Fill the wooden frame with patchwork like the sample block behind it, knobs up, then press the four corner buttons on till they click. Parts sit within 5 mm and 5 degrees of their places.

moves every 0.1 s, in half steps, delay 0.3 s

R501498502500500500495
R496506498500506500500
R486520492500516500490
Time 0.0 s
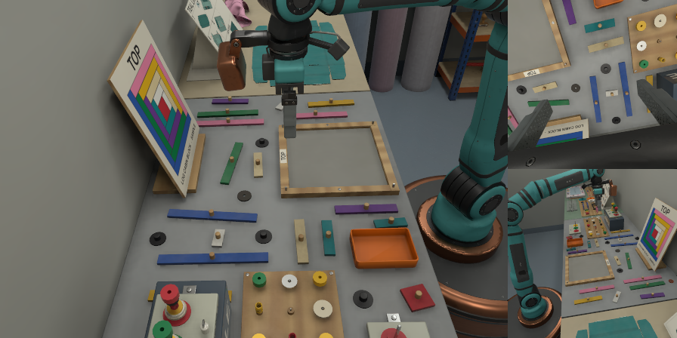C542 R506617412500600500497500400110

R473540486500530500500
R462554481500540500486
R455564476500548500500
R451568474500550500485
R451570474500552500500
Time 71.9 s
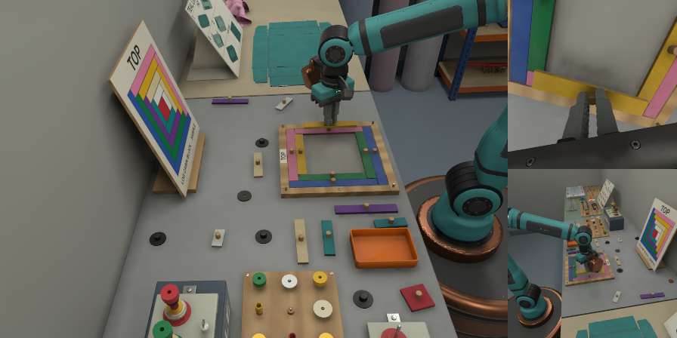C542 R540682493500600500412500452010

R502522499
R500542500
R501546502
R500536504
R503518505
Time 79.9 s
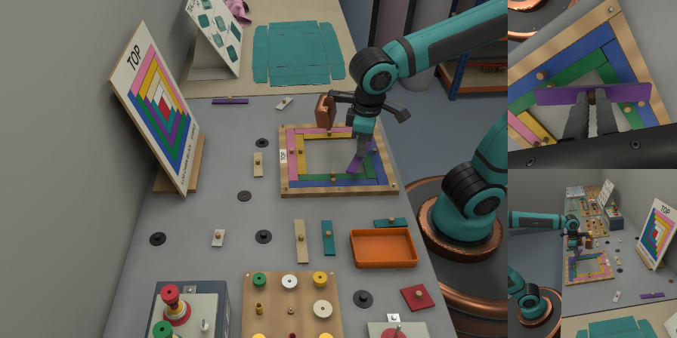C542 R554678456500600500470500405010

R503502554501452502500
R502520546501458502500
R503538536501468502500
R504536521500480500500
hold
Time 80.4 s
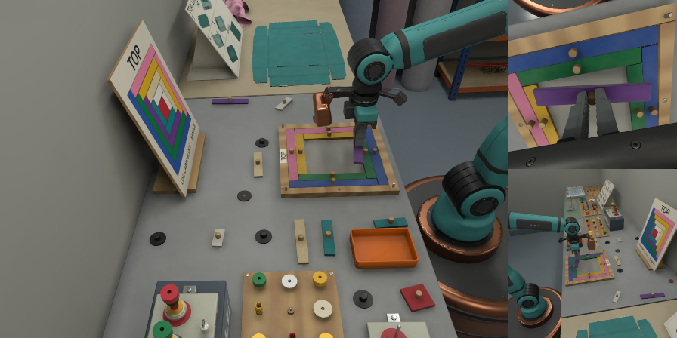C542 R554678466500600500504500400010

R502508503
hold
hold
hold
hold
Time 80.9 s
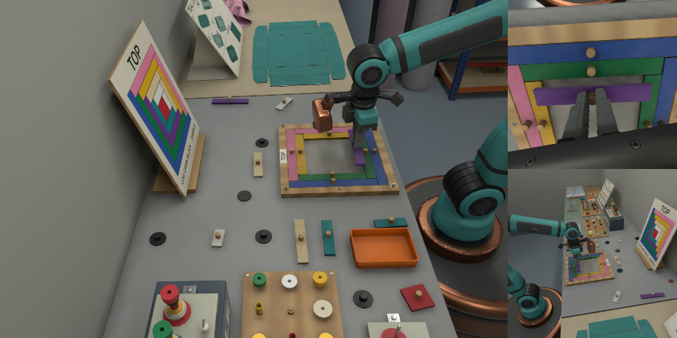C542 R555683470500600500515500401010

hold
R502520499
R503538501
R504544500
R507534500
R509518499
hold
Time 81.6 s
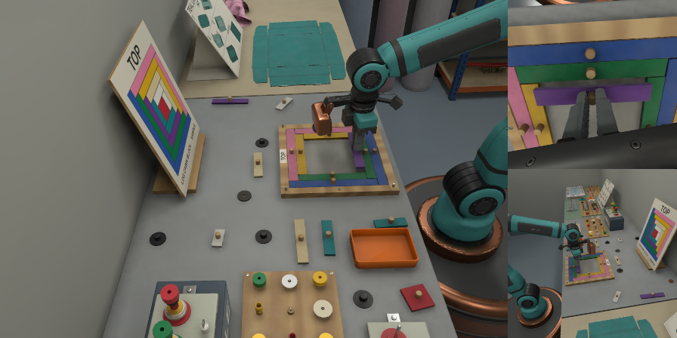C542 R554687470500600500515500401010

hold
hold
R503500501500500500520
hold
hold
hold
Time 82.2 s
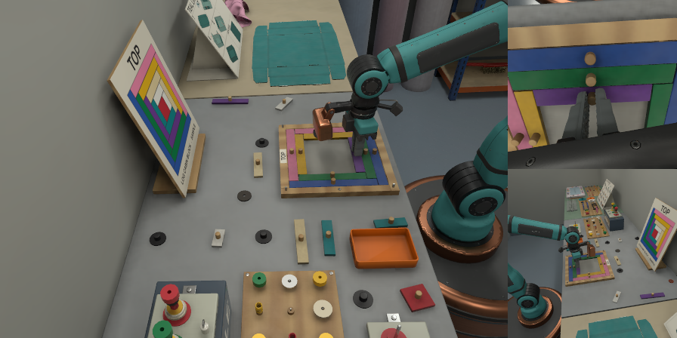C542 R555690470500600500516500401010

R502498499
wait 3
R499466503
R494436509500498500500
R470416528500488500500
R443418549500478500500
R413442573500468500500
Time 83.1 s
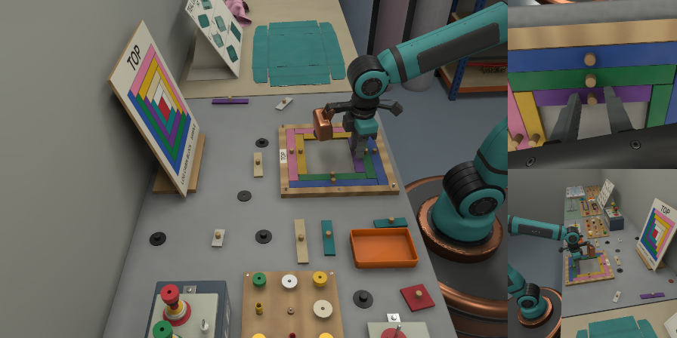C542 R555690470500600500516500401030

R397468588502464499500
R389486597502460499500
R386496601502458499500
R386498601500458500500
R386498601501458502500
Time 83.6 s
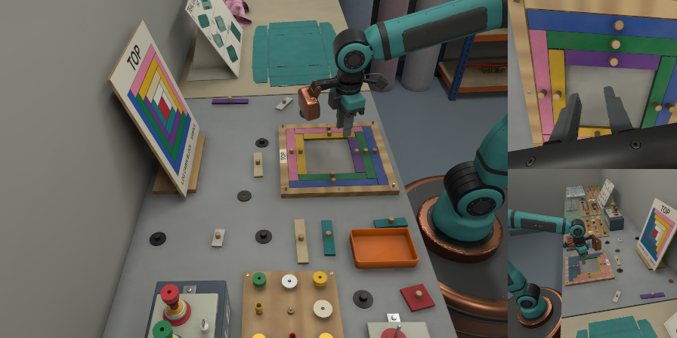C542 R544676479500600500529500404030

R385498600501458502500
R385498600501458502500
R385498600501458502500
R385498600501458502500
R385498600501458502500
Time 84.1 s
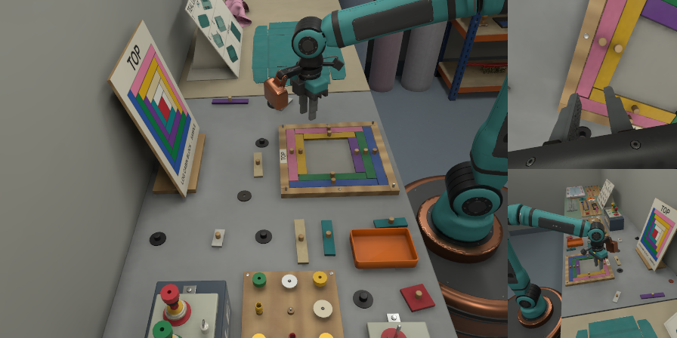C542 R522676499500600500555500416030

R385498600500458500500
R385500600502460499500
R385498600502460499500
R385498600503458501500
R385498600501458502500
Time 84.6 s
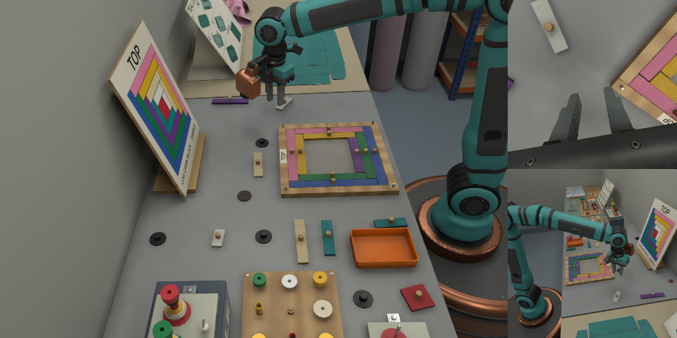C542 R499676518500600500576500435030

R387504598501458502500
R393516593501460502500
R414540574501468502500
R442558550501478502500
R469550526
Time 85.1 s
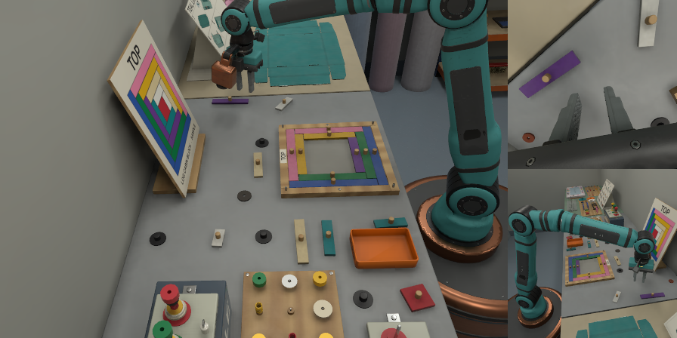C542 R476676538500600500591500459030

R489530509
hold
hold
hold
hold
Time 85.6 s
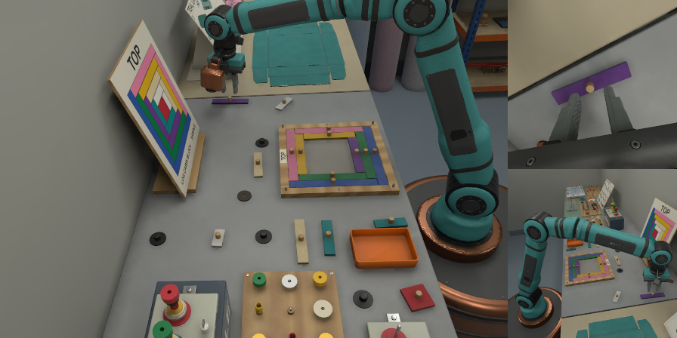C542 R464685549500600500596500474030

hold
hold
R501496497
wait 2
R499510498
R497524499
R497534499
R499534498
R501526497
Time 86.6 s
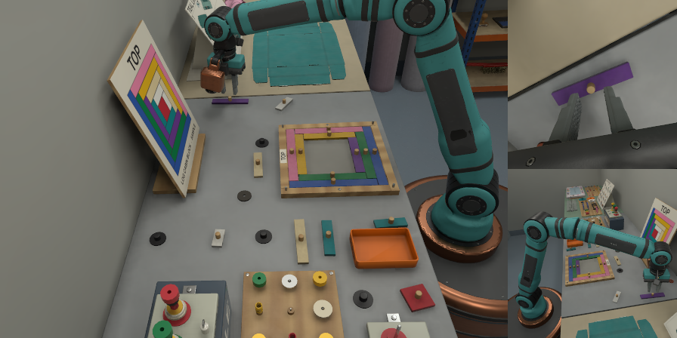C542 R464686549500600500596501474030

R502516499
R502508499
hold
hold
R502498499500500500470
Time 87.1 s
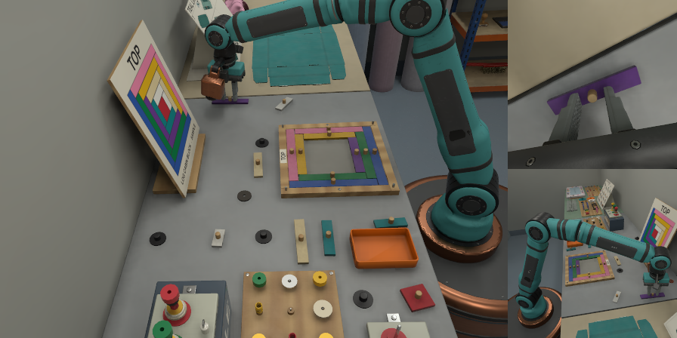C542 R464692549500600500596500474030

hold
hold
hold
hold
hold
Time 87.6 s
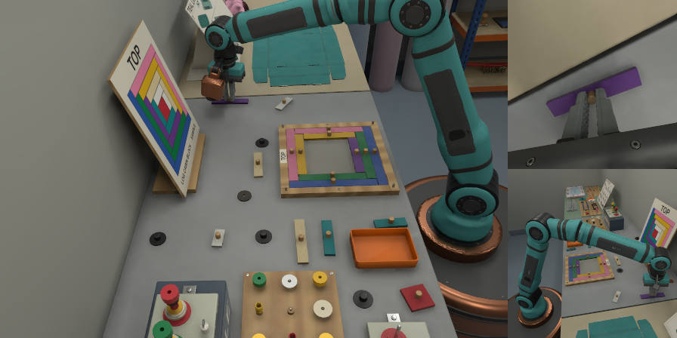C542 R464692549500600500596500474011

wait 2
R504466495
R508434490
R523402472
R539394450
R561414420500498500500
R578442398
R590472383
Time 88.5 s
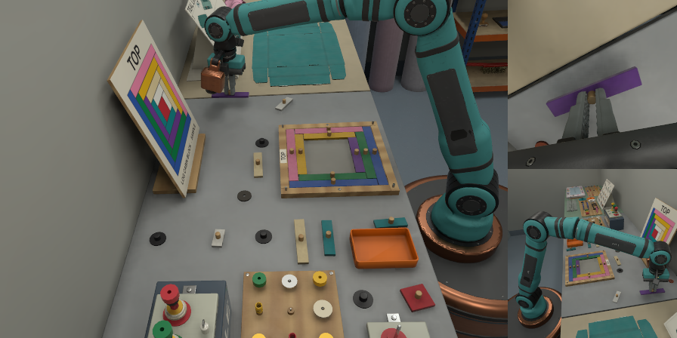C542 R465683547500600500596500474010

R594488378500498500500
R596496377
R596496377499496498500
R596498377
R597496376
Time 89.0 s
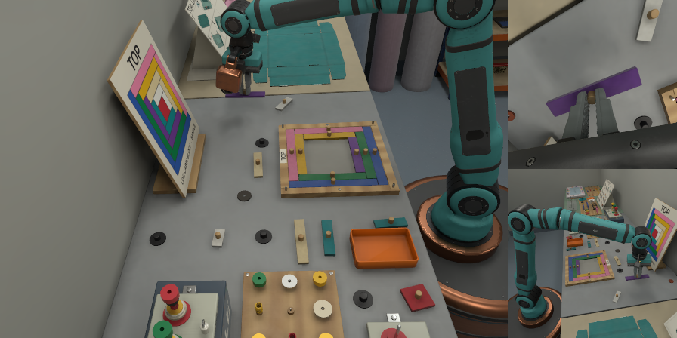C542 R480674527499600501597501475010

R597498376500498500500
R598498378
R596498377498496501500
R596498377
R596498377
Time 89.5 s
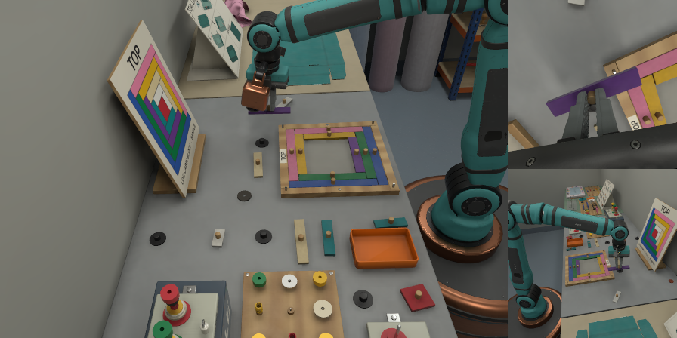C542 R498674503500600501597500476010

R596498377499498498500
R597498379499498498500
R596498377
R595504380497498499500
R591512385
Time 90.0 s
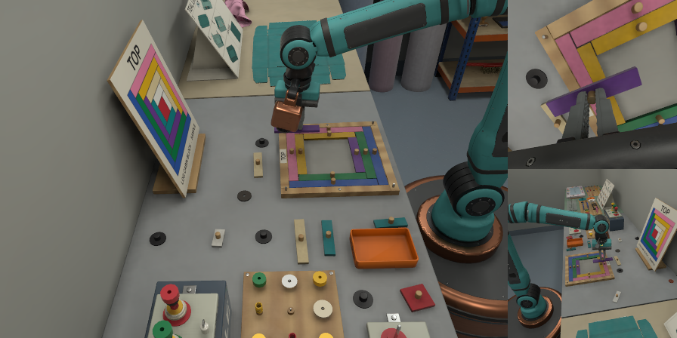C542 R517674479500600501598501478010

R572536408497498499500
R551556435
R527552464
hold
hold
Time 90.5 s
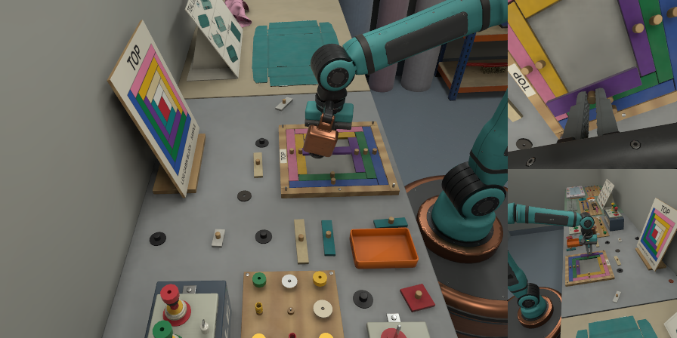C542 R533677457500600501598500479010

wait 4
R501498502
hold
hold
R502522503
R503542505
R502546503
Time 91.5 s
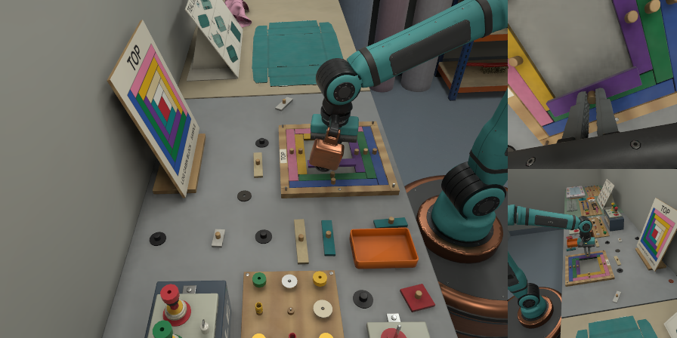C542 R536683454500600500598500480010

R502536499
R502516496
R502506496
hold
hold
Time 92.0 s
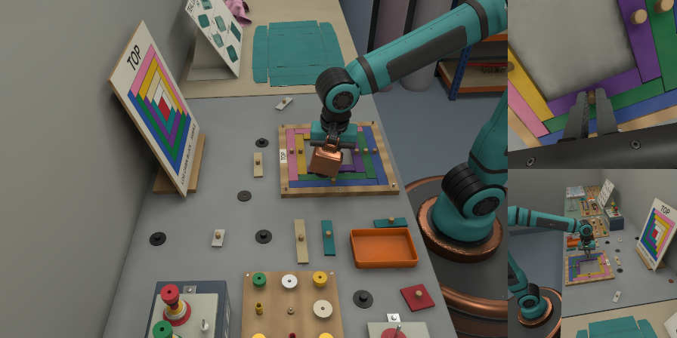C542 R536689455500600500598500480010

hold
hold
R503500501500498500520
hold
hold
hold
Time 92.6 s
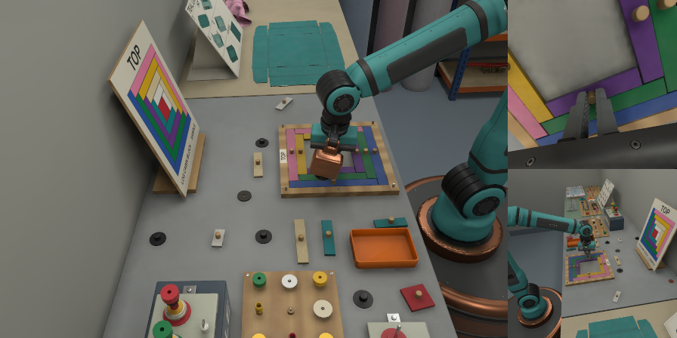C542 R536690454500600500598500480010

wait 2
R501468497500502500500
R497440492500506500500
R487428468500518500500
R477436444500530500500
R468460421500542500500
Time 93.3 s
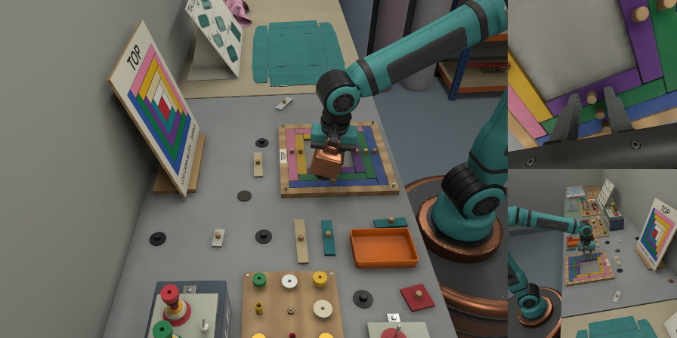C542 R536689454500600500598500480030

R463478410500546500500
R460490405500550500500
R460496405500550500500
R460498405500552500500
R460498405498550501500
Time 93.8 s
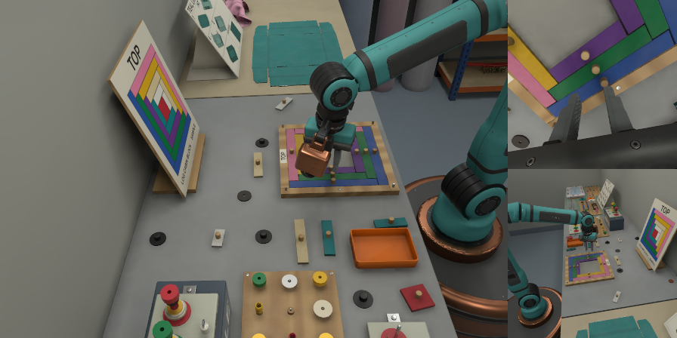C542 R530679442500600500591500459030

R460498405498550501500
R460498405498550501500
R460500405498550501500
R460498405498552501500
R460500405500550500500
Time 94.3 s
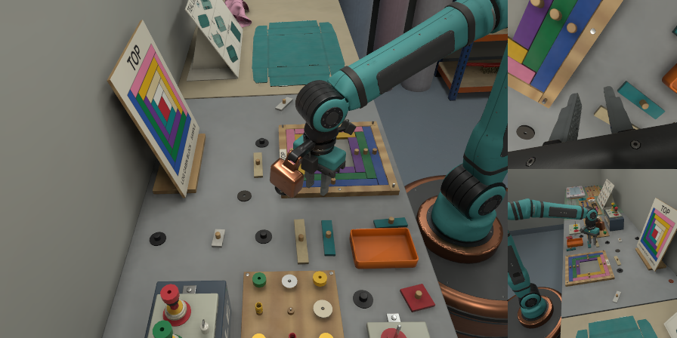C542 R522679423500600500572500430030

R462502408500550500500
R469522423500540500500
R477540444498530501500
R488540470498518501500
hold
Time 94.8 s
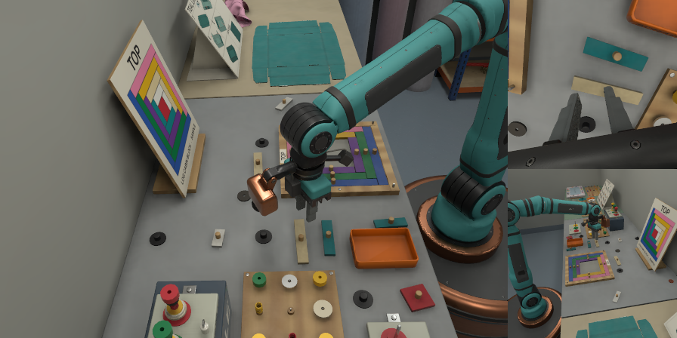C542 R514680405500600501544500410030

R501508497
hold
hold
hold
R503512501
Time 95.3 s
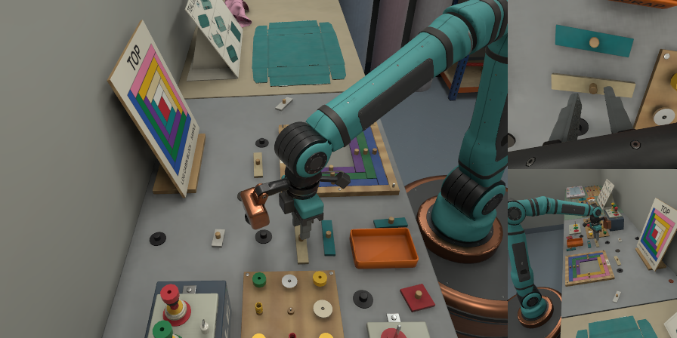C542 R511685399500600500534500406030

R502524499
R502534499
R503532501
R503524501
R503516501
hold
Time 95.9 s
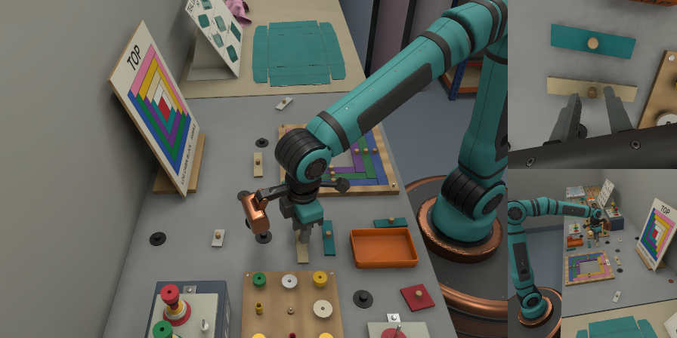C542 R511689399500600500534500406030

hold
hold
R502498503500500500470
hold
hold
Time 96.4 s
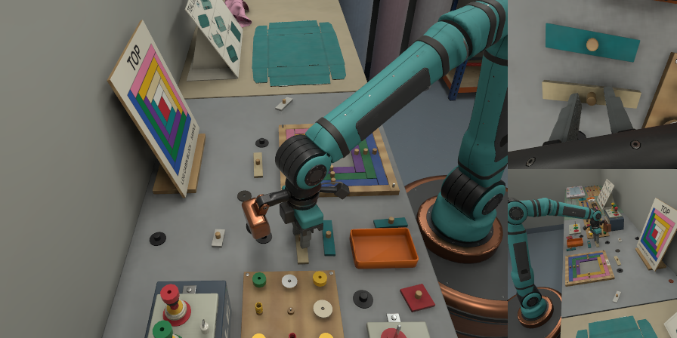C542 R511692399500600500534500406030

hold
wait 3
R502464503
R503432512
R508406540
R514404576
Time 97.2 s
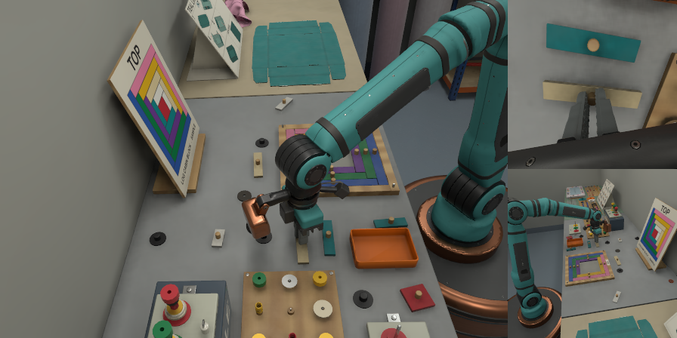C542 R511693399500600500534500406010

R519428613
R523456639
R526482651
R526492656503502501500
R527498657
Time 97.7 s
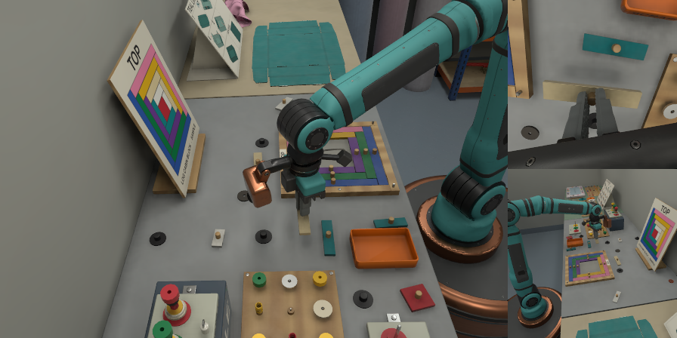C542 R513678411500600500534500406010

R528498659
R528498659
R528498659
R525500658500502500500
R527506653
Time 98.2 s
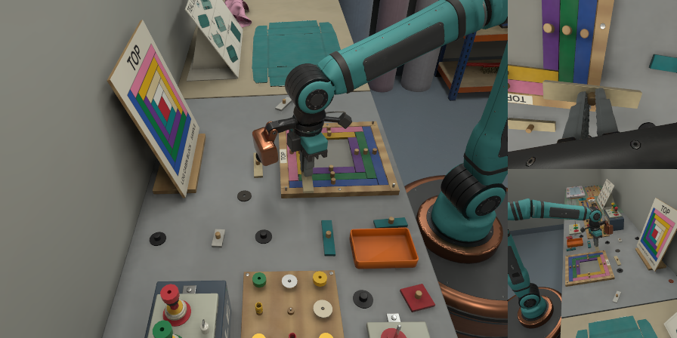C542 R518676440500600500533500406010

R521528626
R518548593
R510548555
hold
hold
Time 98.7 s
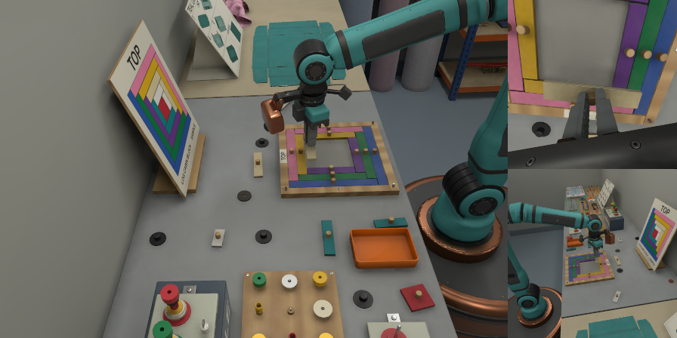C542 R523677467500600499532499405010

hold
hold
R502522499
R502542499
R497548499
R496536500
